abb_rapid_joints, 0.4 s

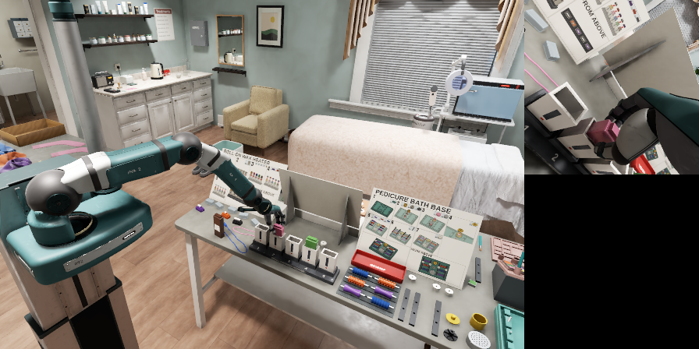R joints -74 78 65 -4 -26, 254 684 140, 29 4 -96, -9 100 2, 33, tips 15 23 124, 22 71 125, 4 72 125. Torso joints 904. Base. Camera 836 -213 958, -53 71 -46, 80 60 1
MoveAbsJ [-74.3,78.0,64.8,-4.1,-26.3], vmax, fine, tool0;
g_MoveTo 33.5;
Set_thumb [15.4,22.8,124.0];
Set_index [21.5,70.9,125.3];
Set_middle [3.9,71.6,125.5];
Set_torso [904.0];
Set_base [0.0,0.0,0.0];

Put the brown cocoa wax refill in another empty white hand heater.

MoveAbsJ [-74.3,76.9,65.7,-3.9,-26.3], vmax, fine, tool0;
g_MoveTo 38.3;
Set_thumb [15.5,20.0,124.0];
Set_index [21.5,73.2,125.2];
Set_middle [3.9,73.9,125.4];
Set_base [0.1,0.0,0.0];
